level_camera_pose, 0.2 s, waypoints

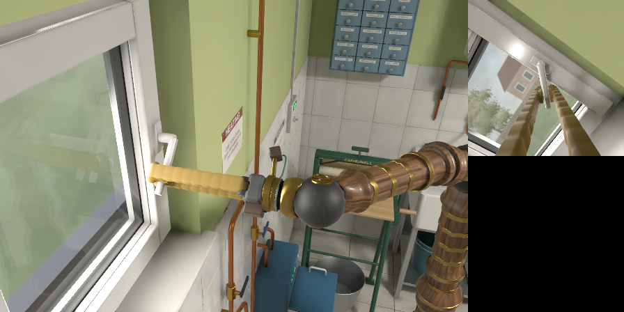R -148 460 717, -95 1 30, 21 74 64, 13. Camera 2200, 0 50 87, 100 0 0
R463615429405501530521574564013

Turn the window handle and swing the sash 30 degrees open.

R462609426404500529512591539001
